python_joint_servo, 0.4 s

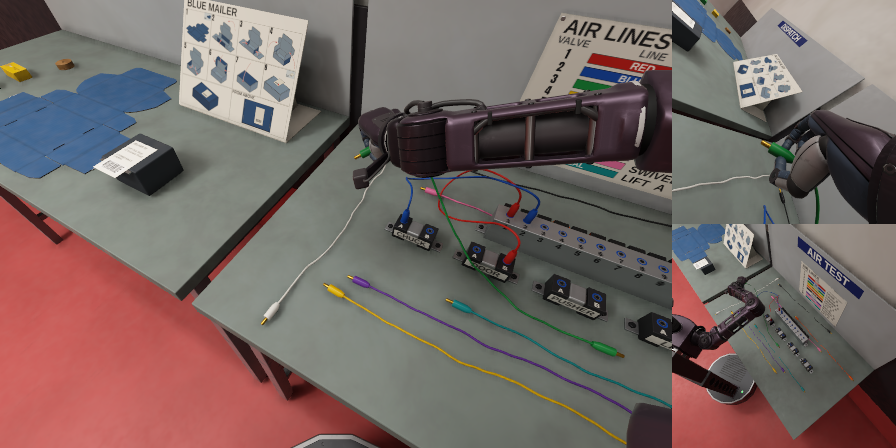R joints 111 37 -118 115 32 -53 81, 576 -63 197, 42 -3 -91, 85 37 38, 4, tips 15 27 90, 15 48 91, 6 38 53, -8 36 47, -18 35 43. Torso joints 677. Base. Head 0 50. Camera 128 -2 534, 64 0 -77, 0 -100 0
arm.servo_j([1.936, 0.649, -2.058, 2.000, 0.563, -0.933, 1.422])
arm.gripper.move(0.004)
arm.move_thumb(0.015, 0.027, 0.090)
arm.move_index(0.015, 0.048, 0.091)
arm.move_middle(0.006, 0.038, 0.053)
arm.move_ring(-0.008, 0.036, 0.047)
arm.move_little(-0.018, 0.035, 0.043)
torso.move(0.677)
base.move(0.000, 0.000, 0.000)
head.move(0.000, 0.872)

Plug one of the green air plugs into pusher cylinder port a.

arm.servo_j([1.939, 0.748, -2.133, 1.908, 0.400, -0.634, 1.176])
arm.gripper.move(0.000)
arm.move_thumb(0.016, 0.040, 0.083)
arm.move_index(0.019, 0.035, 0.083)
arm.move_middle(0.006, 0.037, 0.053)
arm.move_ring(-0.009, 0.036, 0.047)
head.move(0.002, 0.873)
